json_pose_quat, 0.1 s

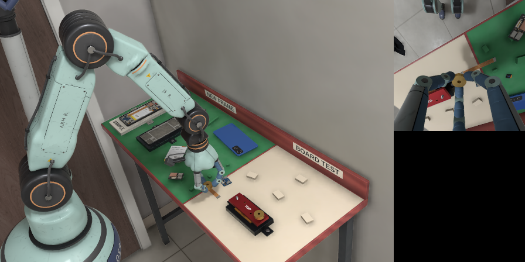R 358 117 75, 0 1 -100, 47 88 1, 21, tips 0 -18 146, 16 9 146, -17 9 146. Base. Camera 400 -815 959, -3 81 -59, 98 -9 -18
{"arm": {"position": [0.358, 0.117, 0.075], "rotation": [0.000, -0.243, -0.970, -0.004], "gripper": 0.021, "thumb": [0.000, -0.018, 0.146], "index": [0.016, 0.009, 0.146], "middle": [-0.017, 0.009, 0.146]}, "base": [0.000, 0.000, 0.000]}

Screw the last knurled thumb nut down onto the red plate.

{"arm": {"position": [0.382, 0.103, 0.081], "rotation": [-0.002, -0.036, -0.999, -0.001], "gripper": 0.007, "thumb": [0.000, -0.009, 0.142], "index": [0.004, 0.002, 0.140], "middle": [-0.005, 0.003, 0.140]}}
